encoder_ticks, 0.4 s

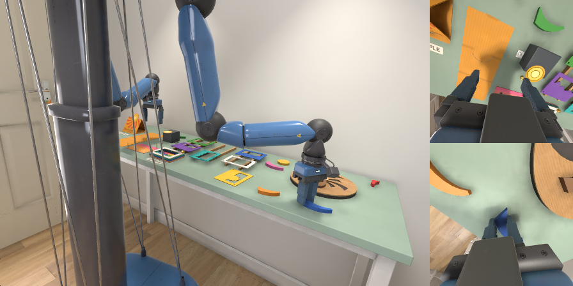R joints 77 4 95 0 -99 -123, 164 -591 19, 0 0 -100, 72 -69 0, 25. L joints 5 13 101 0 -114 -5, 504 251 114, 0 0 -100, 0 -100 0, 94. Torso joints 721. Base. Camera -563 -552 379, 89 35 -28, 38 -92 6
2930,2098,3129,2050,918,643,25,2103,2200,3194,2048,750,1993,94,721,0,0,2048

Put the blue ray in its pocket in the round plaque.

2915,2106,3180,2049,860,678,21,2103,2201,3193,2048,750,1993,94,721,0,0,2048
